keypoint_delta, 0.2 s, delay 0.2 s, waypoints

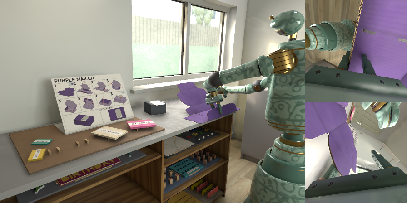R 448 307 1670, -87 -8 -49, 36 -78 -52, 90. L 459 417 1394, 25 92 -28, -61 38 69, 35. Base. Camera 440, 0 23 97, 100 -1 0

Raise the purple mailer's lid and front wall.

R499502501502495497500502502 L490511510519493480511487489 B500500500
